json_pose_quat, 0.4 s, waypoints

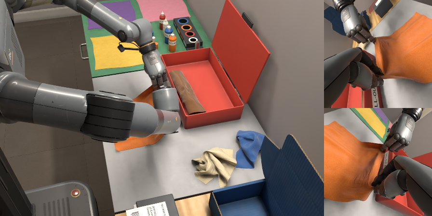R 552 -67 82, 18 -1 -98, 21 98 2, 0, tips 13 41 123, 24 49 124, 6 45 63, -14 43 56. L 559 99 81, 18 -1 -98, -13 99 -3, 0, tips 15 -40 124, 24 -51 125, 6 -45 64, -14 -43 56. Base. Camera 300 -844 971, 20 67 -72, 96 -28 1
{"right": {"position": [0.552, -0.067, 0.082], "rotation": [0.092, 0.105, 0.990, 0.003], "gripper": 0.000, "thumb": [0.013, 0.041, 0.123], "index": [0.024, 0.049, 0.124], "middle": [0.006, 0.045, 0.063], "ring": [-0.014, 0.043, 0.056]}, "left": {"position": [0.559, 0.099, 0.081], "rotation": [0.089, -0.067, 0.994, -0.009], "gripper": 0.000, "thumb": [0.015, -0.040, 0.124], "index": [0.024, -0.051, 0.125], "middle": [0.006, -0.045, 0.064], "ring": [-0.014, -0.043, 0.056]}, "base": [0.000, 0.000, 0.000]}

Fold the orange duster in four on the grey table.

{"right": {"position": [0.516, -0.067, 0.087], "rotation": [0.150, 0.105, 0.983, 0.009], "thumb": [0.018, 0.052, 0.120], "index": [0.023, 0.039, 0.121], "middle": [0.006, 0.044, 0.064], "ring": [-0.013, 0.043, 0.056]}, "left": {"position": [0.523, 0.099, 0.086], "rotation": [0.146, -0.066, 0.987, -0.013], "thumb": [0.018, -0.053, 0.120], "index": [0.023, -0.040, 0.120], "ring": [-0.013, -0.041, 0.058]}}
